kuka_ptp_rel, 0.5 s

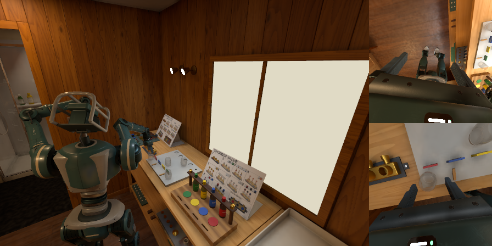R joints 109 -23 137 76 -128 -51 34, 564 -294 125, 6 -16 -99, -92 -39 1, 70. L joints 136 30 -104 94 -50 98 -118, 401 117 435, 0 0 -100, 0 -100 0, 110. Torso joints 466. Base. Camera -835 -391 893, 93 -15 -34, -16 -99 0

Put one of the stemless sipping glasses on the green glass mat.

R: PTP_REL {A1 -1.69, A2 0.17, A3 -0.69, A4 -2.46, A5 -0.15, A6 -0.42, A7 1.63}
L: PTP_REL {A1 -0.06, A2 0.00, A3 -0.03, A4 -0.09, A5 -0.03, A6 0.00, A7 -0.09}
